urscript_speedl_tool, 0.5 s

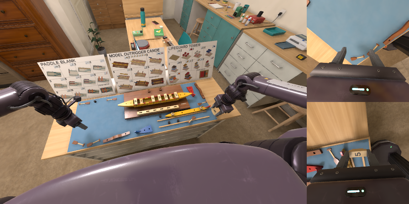R 420 617 327, -1 100 0, 11 0 -99, 51. L -414 556 212, 0 100 0, 83 0 -56, 68. Base. Camera 683, 0 84 54, 100 0 0

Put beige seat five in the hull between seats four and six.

speedl(in_tool([-0.245, -0.070, -0.086, 0.00, 0.00, -0.05]), a=5) # right
rq_move(160) # right
speedl(in_tool([0.000, -0.001, 0.000, 0.00, 0.00, 0.00]), a=5) # left
rq_move(98) # left
set_base([0.000, 0.000, 0.000])
